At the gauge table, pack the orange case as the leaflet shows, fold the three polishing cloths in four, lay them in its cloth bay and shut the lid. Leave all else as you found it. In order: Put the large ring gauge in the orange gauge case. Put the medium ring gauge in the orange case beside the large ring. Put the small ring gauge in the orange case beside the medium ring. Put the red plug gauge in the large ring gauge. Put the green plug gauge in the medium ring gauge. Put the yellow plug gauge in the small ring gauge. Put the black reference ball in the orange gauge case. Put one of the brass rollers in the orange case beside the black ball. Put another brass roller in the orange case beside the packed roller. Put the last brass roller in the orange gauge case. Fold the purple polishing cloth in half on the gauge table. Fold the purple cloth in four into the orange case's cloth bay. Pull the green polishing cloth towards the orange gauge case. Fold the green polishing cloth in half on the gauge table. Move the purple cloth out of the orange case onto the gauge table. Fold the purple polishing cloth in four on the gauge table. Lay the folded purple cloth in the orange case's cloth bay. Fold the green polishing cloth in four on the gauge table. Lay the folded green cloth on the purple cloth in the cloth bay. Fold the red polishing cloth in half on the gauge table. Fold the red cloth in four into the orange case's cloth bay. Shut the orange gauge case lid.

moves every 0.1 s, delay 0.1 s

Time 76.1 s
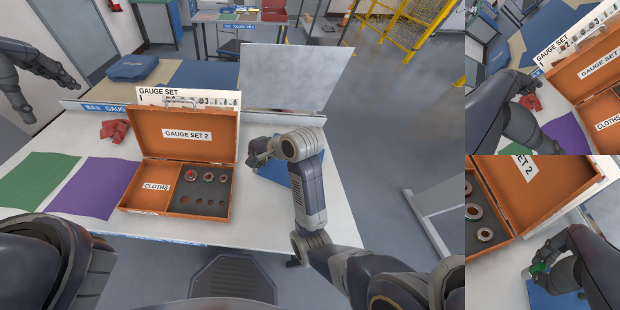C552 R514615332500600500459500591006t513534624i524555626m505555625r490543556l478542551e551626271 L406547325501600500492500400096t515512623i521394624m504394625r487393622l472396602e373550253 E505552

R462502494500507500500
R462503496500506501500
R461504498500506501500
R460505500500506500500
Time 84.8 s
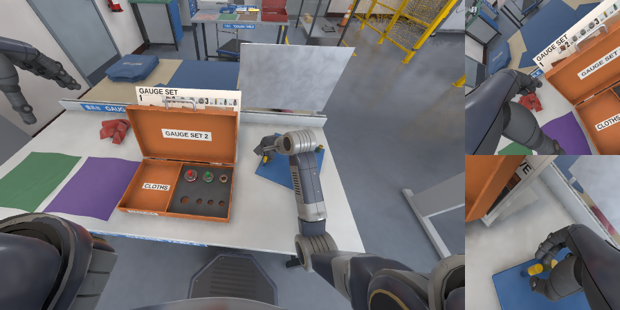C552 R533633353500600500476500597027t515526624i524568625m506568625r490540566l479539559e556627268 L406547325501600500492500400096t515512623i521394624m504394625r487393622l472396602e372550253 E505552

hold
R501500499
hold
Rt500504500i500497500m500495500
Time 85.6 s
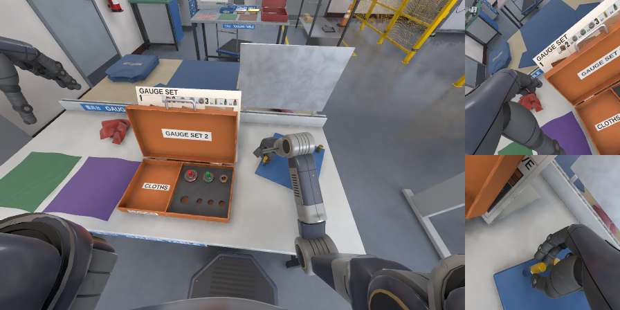C552 R533635353500600500476500597018t515530624i524564625m506563625r490540566l479539559e555628266 L406547325501600500492500400096t515512623i521394624m504394625r487393622l472396602e372550253 E505552

Rt500504500i500496500m500494500
Rt500504500i500496500m500494500
Rt500500499i500496501m500499500
Ri500496500
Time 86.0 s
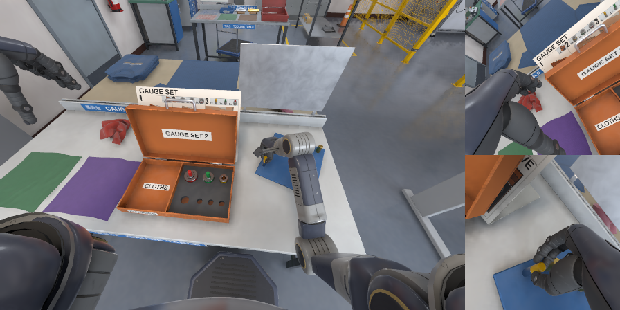C552 R533635353500600500476500597010t515533625i524559625m507557626r490540566l479539559e555627266 L406547325501600500492500400096t515512623i521394624m504394625r487393622l472396602e373550253 E505552

Ri500495500
Rt500503500i500498499m500497499
Rt501508499i499497499m500495498r500500499l500500499
Rt501512497i499497498m499494497r500500497l500500497
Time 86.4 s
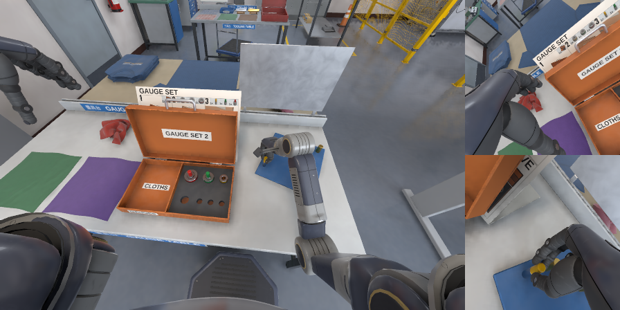C552 R533635353500600500476500597009t515532624i524556626m507557626r490540566l479539559e555628266 L406547325501600500492500400096t515512623i521394624m504394625r487393622l472396602e372550253 E505552

Rt501511497m499495498
Ri499495498r500500497
Rr500500497l501501498
Rl501501498
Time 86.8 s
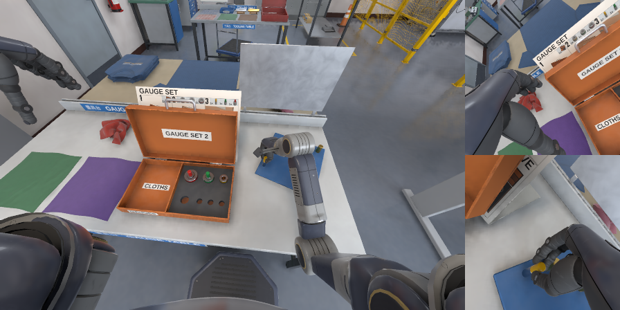C552 R533635353500600500476500597007t515534624i524557625m506555625r490540562l479539556e555628266 L406547325501600500492500400096t515512623i521394624m504394625r487393622l472396602e372550253 E505552

Rr500500497l501501498
Rr500500497l500500498
hold
Rr500501497l500500498
hold
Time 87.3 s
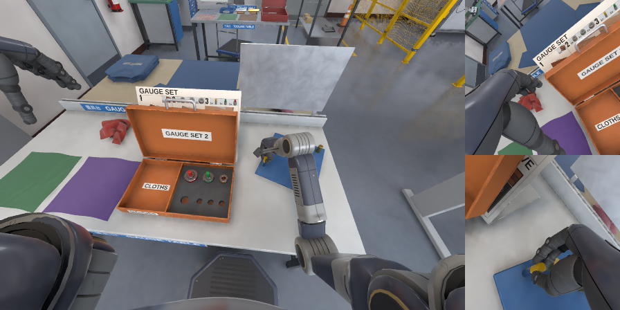C552 R533635353500600500476500597007t515534624i524557625m506555625r491540558l479540553e555628266 L406547325501600500492500400096t515512623i521394624m504394625r487393622l472396602e372550253 E505552

hold
Rr499501499l500501499
R501498499
R501491499
R501482498r500502499l500501499
R499477495
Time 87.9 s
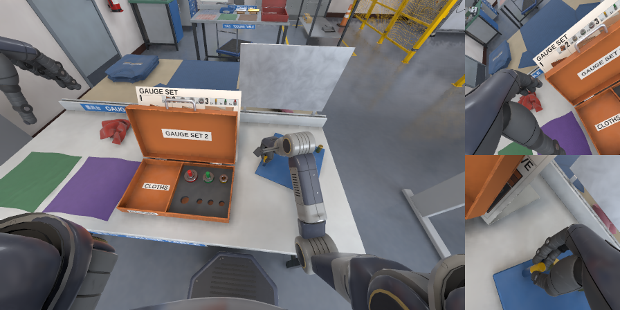C552 R533633353500600500476500597007t515534624i524557625m506555625r490541556l478541551e556627267 L406547325501600500492500400096t515512623i521394624m504394625r487393622l472396602e372550253 E505552

R496476492
R489479485t500510497i499494498m500495498
R482483479t500512496i499493498
R478488476t500513496m500494497
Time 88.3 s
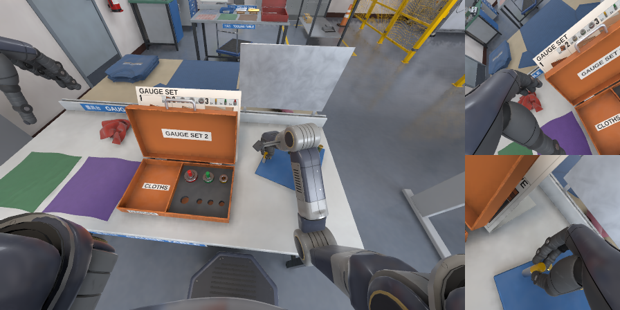C552 R530624349500600501476499597007t515534624i524557625m506555625r490543556l478542551e555626271 L406547325501600500492500400096t515512623i521394624m504394625r487393622l472396602e372550253 E505552

R475491477t501513496
R474495480
R473499483
R472501485
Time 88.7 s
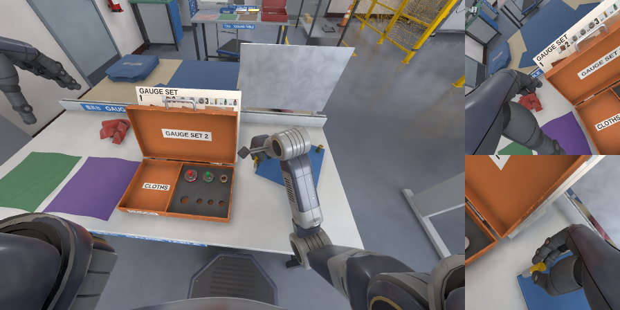C552 R519620340500600501476499597006t515535624i524557626m506555625r490543556l478542551e552626270 L406547325501600500492500400096t515512623i521394624m504394625r487393622l472396602e373550253 E505552

R470500486
R469500488
R469501491
R468502495
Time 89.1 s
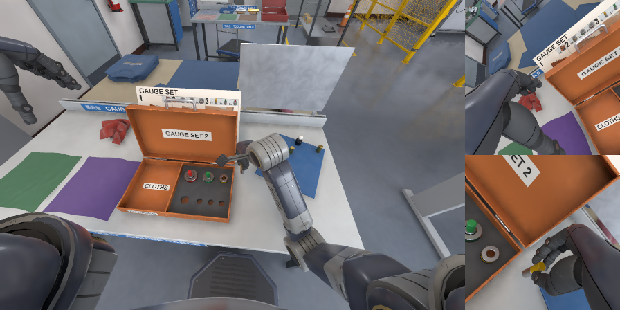C552 R504620334500600501476500597006t515535624i524557626m506555625r490543556l478542551e547626271 L406547325501600500492500400096t515512623i521394624m504394625r487393622l472396602e373550253 E505552

R469504498
R475507500
R481509501
R490511500i498492497
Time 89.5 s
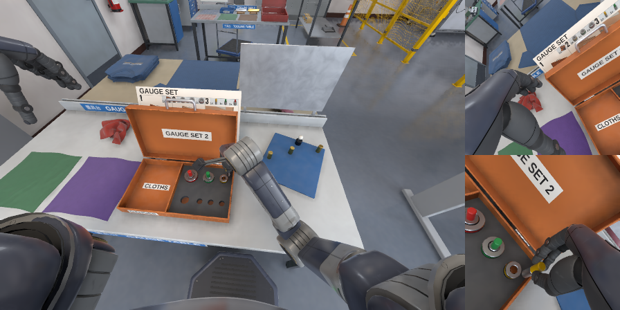C552 R492622333500600500476500597006t515535624i524557626m506555625r490543556l478542551e544624273 L406547325501600500492500400096t515512623i521394624m504394625r487393622l472396602e373550253 E505552

R497510499
R500506499
hold
hold
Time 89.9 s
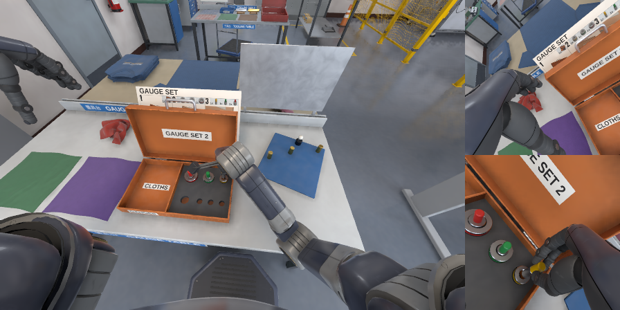C552 R489627334500600500476500597006t515535624i524556625m506555625r490543556l478542551e544625271 L406547325501600500492500400096t515512623i521394624m504394625r487393622l472396602e373550253 E505552

hold
R501499498500500501500
R502500496502500502500
R502500497503500502500
R501501498
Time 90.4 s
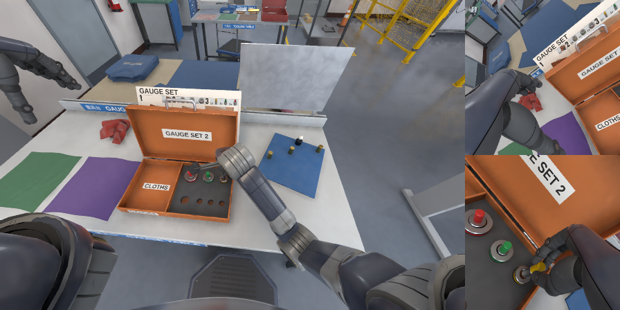C552 R489627333499600501476498597006t515535624i524556625m506555625r490543556l478542551e545626270 L406547325501600500492500400096t515512623i521394624m504394625r487393622l472396602e373550253 E505552

R501503499
R501503499
R501502499
R501502499
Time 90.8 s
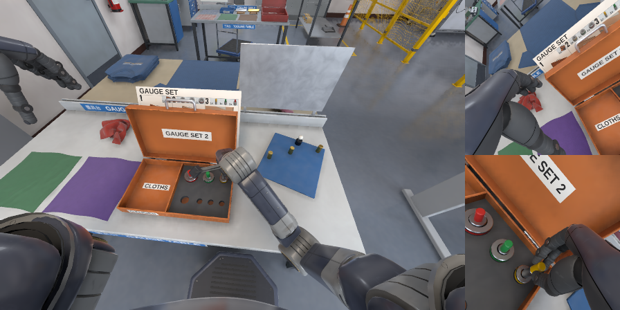C552 R490628333498600503476497597006t515535624i524556625m506555625r490543556l478542551e545626268 L406547325501600500492500400096t515512623i521394624m504394625r487393622l472396602e373550253 E505552

R501503499
R501503499
R501502499
R501502499
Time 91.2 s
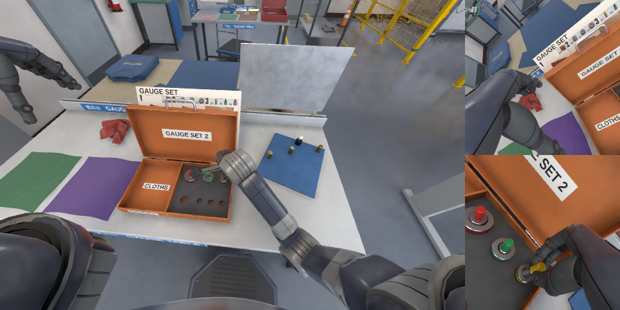C552 R490630333498600503476497597006t515535624i524556625m506555625r490543556l478542551e546627267 L406547325501600500492500400096t515512623i521394624m504394625r487393622l472396602e373550253 E505552

R500503499
R500503499
R501502499
R501502499
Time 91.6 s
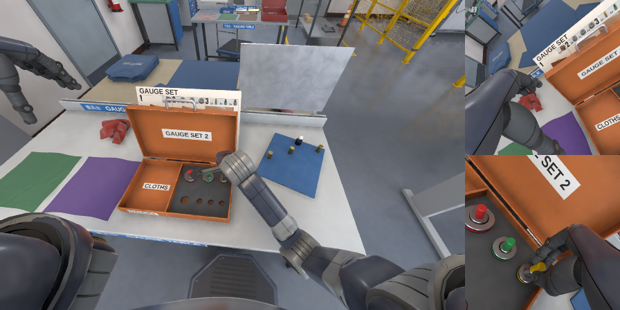C552 R489631333498600503476497597006t515535624i524556625m506555625r490543556l478542551e546627266 L406547325501600500492500400096t515512623i521394624m504394625r487393622l472396602e373550253 E505552

R501502499t502513496m500495498
R501502499
R501502499
R501502499
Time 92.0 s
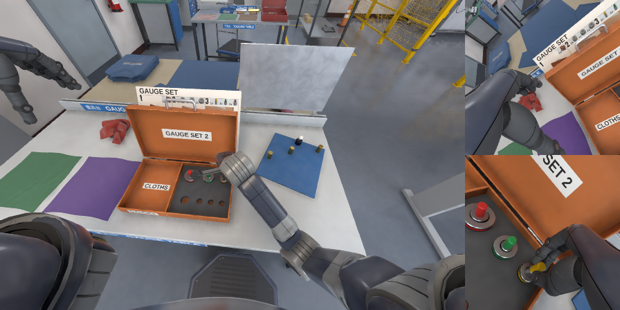C552 R489632333498600503476497597006t515535624i524556625m506555625r490543556l478542551e546628266 L406547325501600500492500400096t515512623i521394624m504394625r487393622l472396602e373550253 E505552

R501502499
R501503499
R501503499
R501502499
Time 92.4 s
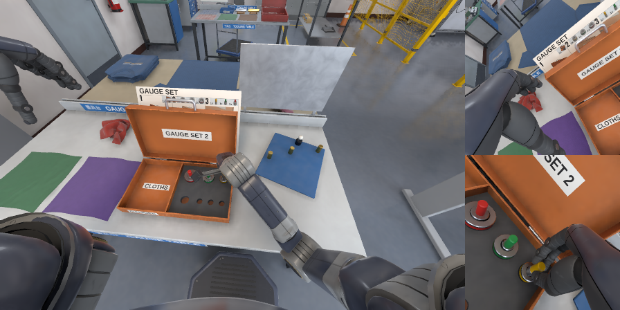C552 R489634333498600503476497597006t515535624i524556625m506555625r490543556l478542551e547628265 L406547325501600500492500400096t515512623i521394624m504394625r487393622l472396602e373550253 E505552

R501502499
R501502499
R501502499
hold
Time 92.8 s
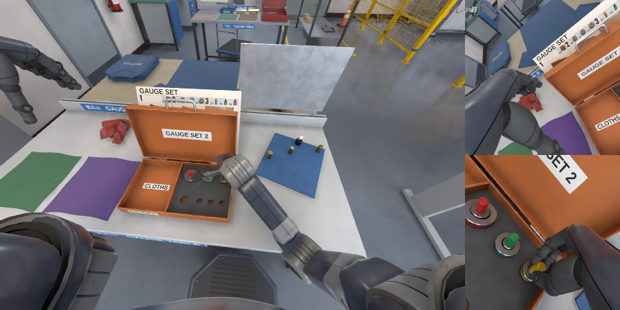C552 R490635333498600503476497597006t515535624i524556625m506555625r490543556l478542551e547628264 L406547325501600500492500400096t515512623i521394624m504394625r487393622l472396602e373550253 E505552

hold
hold
Rt501507498i499496499m500497499
Rt500501500i500499500m500499500
Rt500498500i500501500m500502500
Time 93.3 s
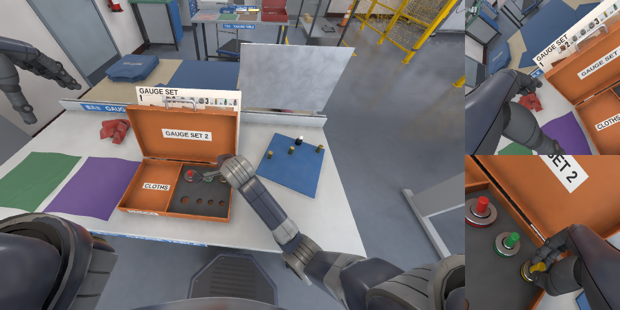C552 R490635333498600503476497597006t515535624i525557626m506555625r490543556l478542551e547628264 L406547325501600500492500400096t515512623i521394624m504394625r487393622l472396602e373550253 E505552

Rt500497500i500503500m500503500
Rt500496500i500504500m500504500
Rt500493500i500509500m500511500r500499502l500499501
Rt500492500i499510500m500511500r500496503l501497503
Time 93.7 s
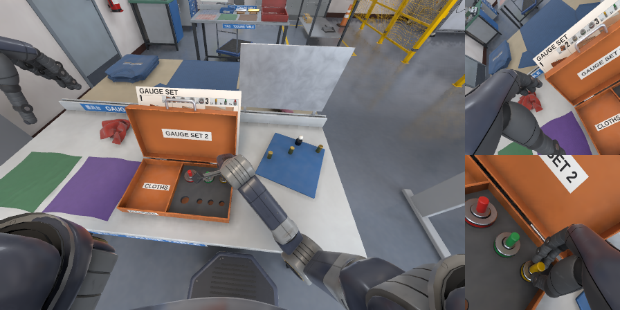C552 R490635333498600503476497597012t515531624i525560626m506558626r490543556l478542551e547628264 L406547325501600500492500400096t515512623i521394624m504394625r487393622l472396602e373550253 E505552

Rt500495500r500499505l500499504
Rr500499504l500499503
Rr500502505l500499506
Rr500499505
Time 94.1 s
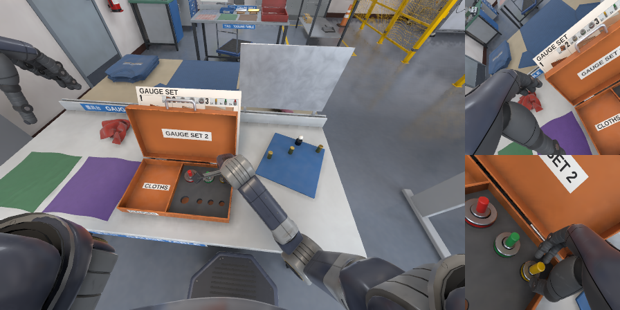C552 R490635333498600503476497597029t515525624i524569626m506569626r490541560l478540554e547628264 L406547325501600500492500400096t515512623i521394624m504394625r487393622l472396602e373550253 E505552

hold
Rr500499503
hold
hold
hold
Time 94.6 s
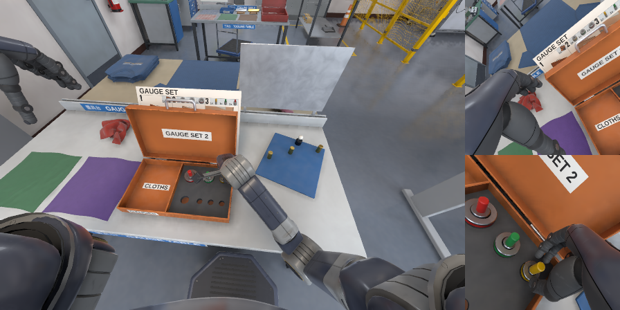C552 R490635333498600503476497597030t515524624i524569626m506569626r490540566l478539559e547628264 L406547325501600500492500400096t515512623i521394624m504394625r487393622l472396602e373550253 E505552

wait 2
R500488498
R502477498
R507475498
R515479499499500500500
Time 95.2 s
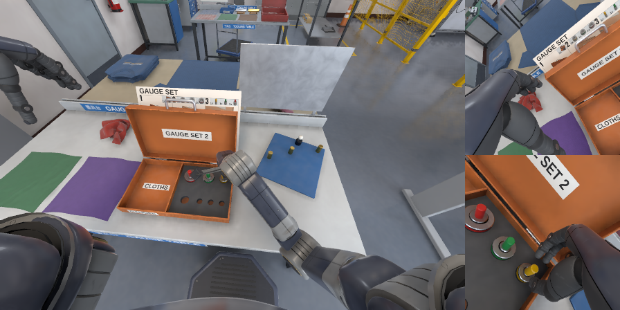C552 R490629333498600503476497597030t515524624i524569626m506569626r490540566l478539559e546627266 L406547325501600500492500400096t515512623i521394624m504394625r487393622l472396602e373550253 E505552

R531485500498501499500
R544490501498501498500
R547495502498501499500
R544497504
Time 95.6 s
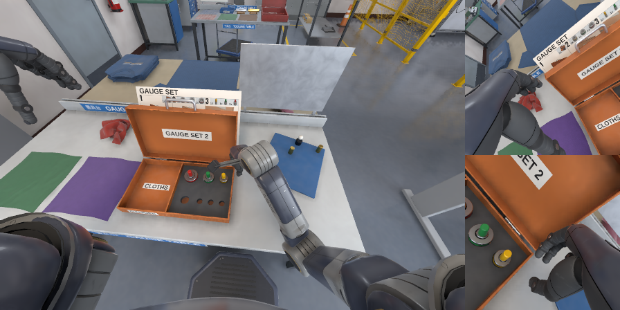C552 R505623333499600501477499597030t515524624i524569626m506569626r490540566l478539559e548627268 L406547325501600500492500400096t515512623i521394624m504394625r487393622l472396602e373550253 E505552

R542498507499501499500
R541498510500501499500
R540498512500501500500
R541498514500501500500
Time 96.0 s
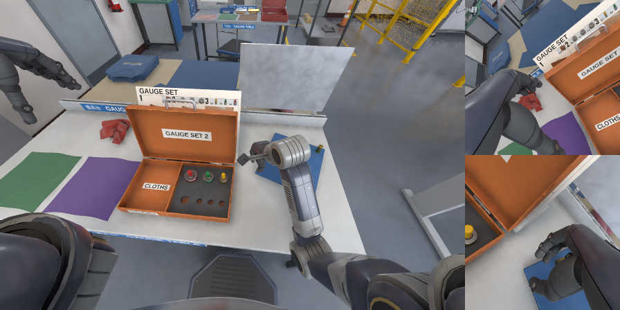C552 R523623337500600500479500598030t515524624i524569626m506569626r490540566l478539559e552628265 L406547325501600500492500400096t515512623i521394624m504394625r487393622l472396602e373550253 E505552

R541498517
R539499518
R538499519500501500500
R537499521
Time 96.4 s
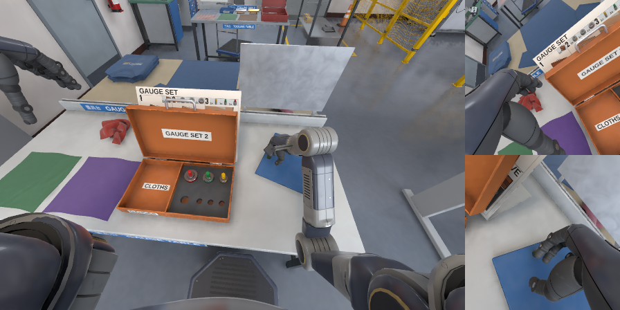C552 R540622345500600499479501598030t515524624i524569626m506569626r490540566l478539559e556627268 L406547325501600500492500400096t515512623i521394624m504394625r487393622l472396602e372550253 E505552

R535499522501501500500e514492513
R534499523501501500500
R533499525
R532500529500502500500
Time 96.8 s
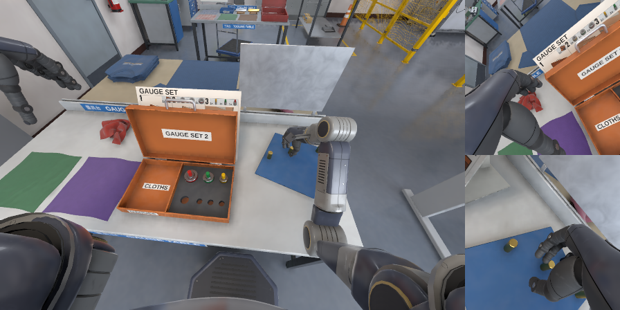C552 R556622356500600499481500598030t515524624i524569626m506569626r490540566l478539559e561623274 L406547325501600500492500400096t515512623i521394624m504394625r487393622l472396602e372550253 E505552

R533501533
R532502536501501500500
R531504537501502500500
R528505535
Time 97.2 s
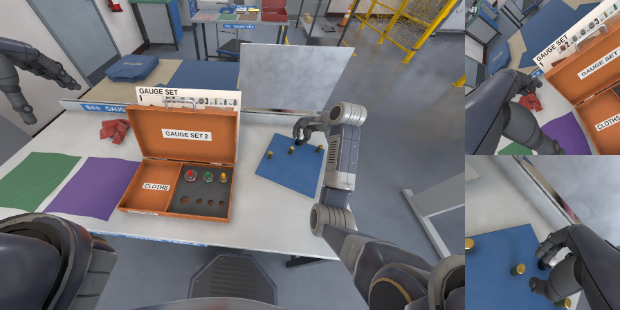C552 R570623371499600499483501599030t515524624i524569626m506569626r490540566l478539559e567617283 L406547325501600500492500400096t515512623i521394624m504394625r487393622l472396602e372550253 E505552

R521506529501501499500
R515508523
R508515515
R503521507501501500500
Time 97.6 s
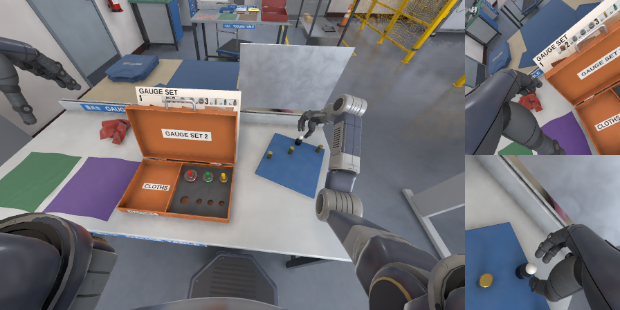C552 R578627384500600499484501599030t515524624i524569626m506569626r490540566l478539559e570609291 L406547324501600500492500400096t515512623i521394624m504394625r487393622l472396602e372550253 E505552

R500522502
R500518501
R500510500
hold
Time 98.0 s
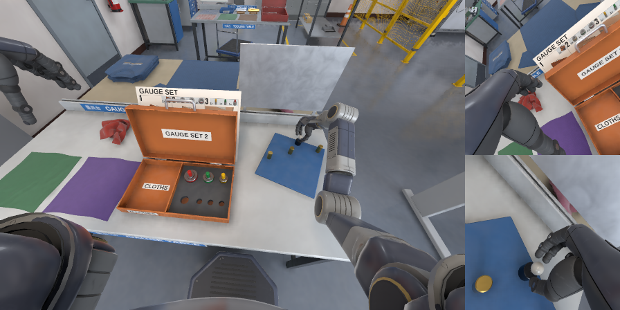C552 R578635385500600499485501599030t515524624i524569626m506569626r490540566l478539559e569610290 L406547324501600500492500400096t515512623i521394624m504394625r487393622l472396602e372550253 E505552

hold
hold
Rt500505500i500493500m500494500
hold
Rt500505500i500493500m500494500
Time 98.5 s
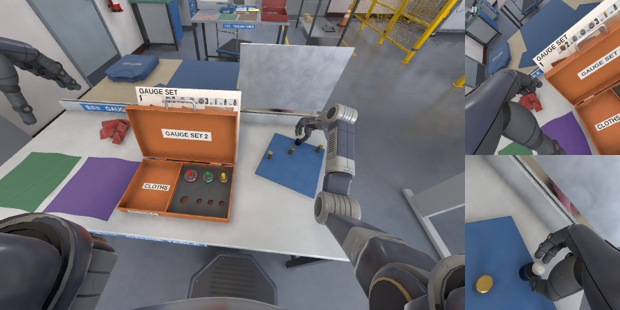C552 R578636385500600500485500599025t515526624i524567626m506567626r490540566l478539559e569611289 L406547324501600500492500400096t515512623i521394624m504394625r487393622l472396602e372550253 E505552

Rt500505500i500493500m500494500
Ri500493500m500494500
Rt500499500i500497500m500494500
Rt500503499i499496499m500498499
